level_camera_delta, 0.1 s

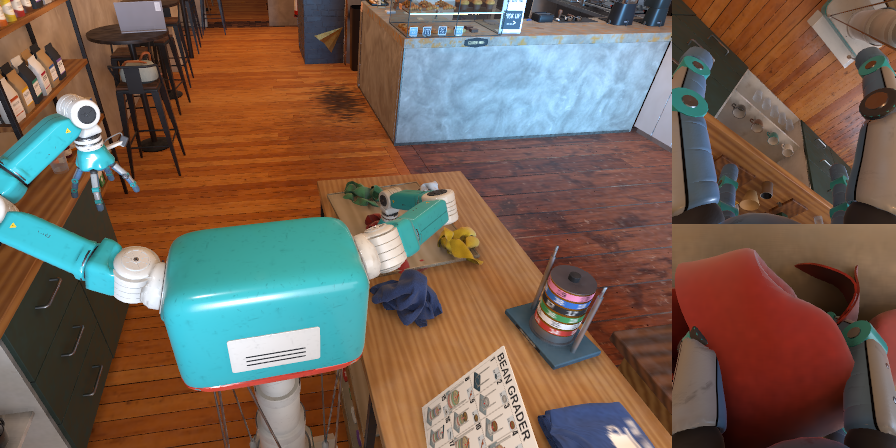R 208 1050 1309, 0 100 0, -48 0 -88, 43, tips 0 -28 123, 28 0 123, 0 29 123, -28 0 123. L -579 611 968, 0 100 0, 98 0 22, 126, tips 0 73 123, 73 0 123, 0 -73 123, -73 0 123. Base. Camera 1073, 1 59 81, 100 -2 0

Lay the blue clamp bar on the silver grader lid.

R500500500500500500463t500519491i474500487m500473486r527500486 L500500500 B500500500
